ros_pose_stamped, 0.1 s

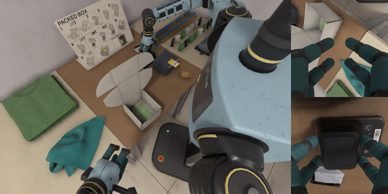R 410 -394 60, 0 0 -100, 42 91 0, 55, tips 19 -36 130, 19 35 131, -19 35 131, -19 -36 131. L 298 237 201, 0 -63 -77, 0 77 -63, 15, tips 19 16 131, 19 -15 131, -19 -16 131, -19 16 131. Base. Camera 197 256 654, 18 -47 -86, -95 -32 -2
right_pose: {position: {x: 0.4102, y: -0.3935, z: 0.0598}, orientation: {x: -0.214, y: -0.977, z: -0.002, w: 0.000}}
right_gripper: {position: 0.0547}
right_thumb: {thumb_x: 0.0186, thumb_y: -0.0361, thumb_z: 0.1304}
right_index: {index_x: 0.0186, index_y: 0.0347, index_z: 0.1309}
right_middle: {middle_x: -0.0186, middle_y: 0.0353, middle_z: 0.1309}
right_ring: {ring_x: -0.0186, ring_y: -0.0357, ring_z: 0.1307}
left_pose: {position: {x: 0.2981, y: 0.2370, z: 0.2014}, orientation: {x: -0.002, y: -0.942, z: 0.337, w: 0.001}}
left_gripper: {position: 0.0152}
left_thumb: {thumb_x: 0.0187, thumb_y: 0.0159, thumb_z: 0.1313}
left_index: {index_x: 0.0186, index_y: -0.0155, index_z: 0.1310}
left_middle: {middle_x: -0.0186, middle_y: -0.0159, middle_z: 0.1311}
left_ring: {ring_x: -0.0186, ring_y: 0.0163, ring_z: 0.1314}
base: {forward: 0.0000, left: 0.0000, turn_left: 0.000}

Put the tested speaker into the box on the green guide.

right_pose: {position: {x: 0.4098, y: -0.3929, z: 0.0668}, orientation: {x: -0.214, y: -0.977, z: -0.002, w: 0.000}}
right_gripper: {position: 0.0397}
right_thumb: {thumb_x: 0.0186, thumb_y: -0.0094, thumb_z: 0.1235}
right_index: {index_x: 0.0186, index_y: -0.0056, index_z: 0.1160}
right_middle: {middle_x: -0.0186, middle_y: -0.0050, middle_z: 0.1160}
right_ring: {ring_x: -0.0186, ring_y: 0.0044, ring_z: 0.1169}
left_pose: {position: {x: 0.2982, y: 0.2369, z: 0.2014}, orientation: {x: -0.002, y: -0.942, z: 0.337, w: 0.001}}
left_thumb: {thumb_x: 0.0187, thumb_y: 0.0166, thumb_z: 0.1315}
left_index: {index_x: 0.0186, index_y: -0.0158, index_z: 0.1311}
left_middle: {middle_x: -0.0186, middle_y: -0.0160, middle_z: 0.1311}
left_ring: {ring_x: -0.0186, ring_y: 0.0161, ring_z: 0.1315}
base: {forward: 0.0000, left: 0.0001, turn_left: 0.000}
